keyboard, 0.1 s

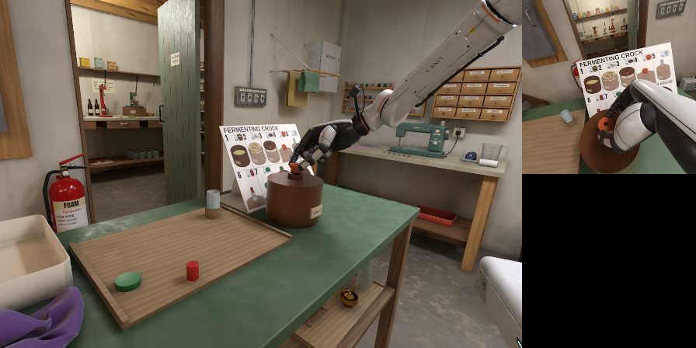R 120 164 801, -64 72 -27, -39 0 92, 19, tips 21 38 176, 22 93 178, 10 64 89, -14 60 80, -31 59 72. Camera 341, 1 25 97, 100 -5 0

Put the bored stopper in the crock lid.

> f4 x15
